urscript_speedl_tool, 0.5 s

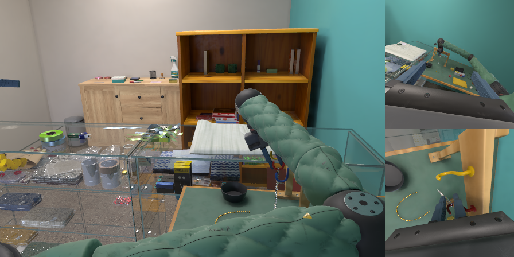R 249 412 838, 41 90 -13, 90 -42 -13, 18. L -528 137 804, 100 7 -6, -5 -13 -99, 110. Camera 591, -1 33 95, 100 3 0

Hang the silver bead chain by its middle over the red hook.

speedl(in_tool([0.017, -0.020, -0.116, 0.00, 0.00, 0.00]), a=5) # right
rq_move(129) # right
speedl(in_tool([0.000, 0.000, 0.000, 0.00, 0.00, 0.00]), a=5) # left
rq_move(0) # left
